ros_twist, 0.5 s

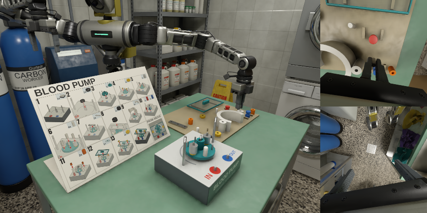R 295 -172 314, 0 0 -100, 0 100 0, 110. L 55 691 57, 1 0 -100, -80 60 0, 11. Base. Camera 1026 580 440, -88 -26 -40, -29 96 1

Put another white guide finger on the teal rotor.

right_twist: {linear: {x: 0.000, y: 0.000, z: 0.000}, angular: {x: 0.00, y: 0.00, z: 0.00}}
right_gripper: {position: 0.110}
left_twist: {linear: {x: 0.185, y: -0.070, z: 0.075}, angular: {x: 0.00, y: 0.00, z: 0.00}}
left_gripper: {position: 0.000}
cmd_vel: {linear: {x: 0.000, y: 0.000}, angular: {z: 0.000}}
